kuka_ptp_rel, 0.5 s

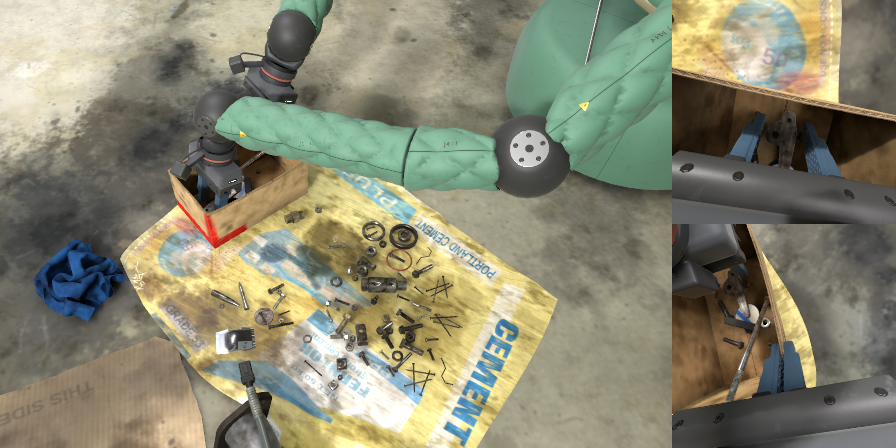R joints 58 26 -81 87 43 -61 43, 866 -2 92, 43 19 -88, 39 -92 -1, 3. L joints 54 17 -64 58 41 -76 64, 972 126 35, 21 11 -97, 44 -90 0, 46. Torso joints 76. Camera 923 833 889, -17 -57 -80, -97 23 4

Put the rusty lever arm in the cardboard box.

R: GRIP(0.3)
L: PTP_REL {A1 0.03, A2 -0.20, A3 -0.01, A4 -0.30, A5 -0.04, A6 0.09, A7 -0.04}
